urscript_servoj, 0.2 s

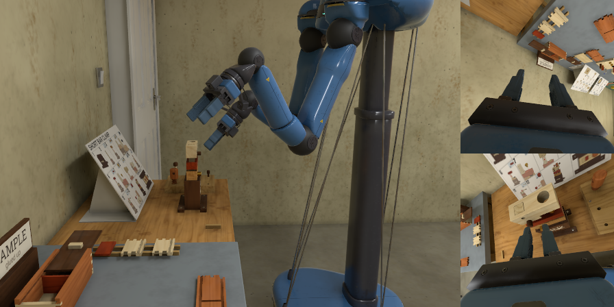R joints -43 10 110 -18 -78 -129, 520 102 227, 67 22 -71, -6 -94 -34, 23. L joints 30 21 127 0 -97 0, 543 484 386, 66 39 -64, -50 87 1, 52. Torso joints 685. Base. Camera 499 1584 540, -4 -97 -23, -100 4 0
servoj([-0.7475, 0.1819, 1.9115, -0.3075, -1.3688, -2.2502]) # right
rq_move(194) # right
servoj([0.5246, 0.3580, 2.2165, -0.0017, -1.6995, -0.0063]) # left
rq_move(115) # left
set_torso([0.685])
set_base([0.000, 0.000, 0.0000])

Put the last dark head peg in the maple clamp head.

servoj([-0.6224, 0.1013, 2.0232, -0.1328, -1.3479, -2.1345]) # right
servoj([0.5238, 0.3581, 2.2164, -0.0026, -1.6996, -0.0060]) # left
set_base([0.000, 0.000, -0.0001])
